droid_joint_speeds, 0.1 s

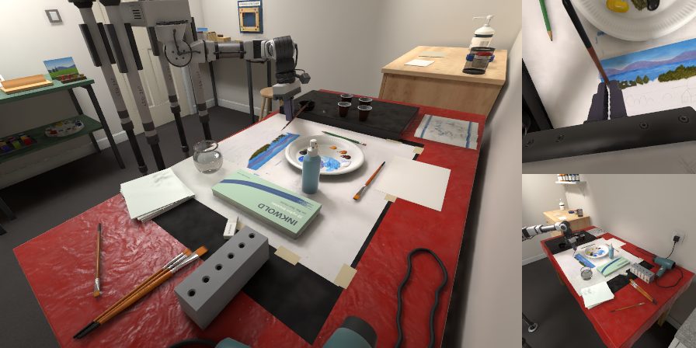R joints -62 86 83 107 98 92 131, 753 73 74, 15 0 -99, 8 -100 2, 5. Torso joints 527. Base. Camera 1240 -641 417, -55 61 -56, 76 64 -4

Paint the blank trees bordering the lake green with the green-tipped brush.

[-0.01, -0.04, -0.09, 0.02, 0.01, 0.10, 0.00, 1.00, -0.018, 0.000, 0.000, 0.00]
